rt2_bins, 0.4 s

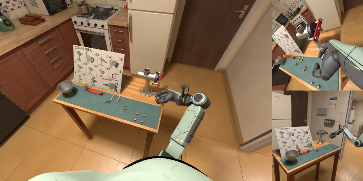R 558 185 123, -52 76 -39, 83 35 -43, 14, tips 22 33 128, 23 79 130, 8 52 90, -13 48 80. Base. Head 31 49. Camera 97 41 739, 56 34 -75, 52 -85 0

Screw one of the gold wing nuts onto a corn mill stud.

0 106 143 119 107 87 166 224 128 128 128 128 128 128 128 128 128 128 128 128 128 128 128 128 128
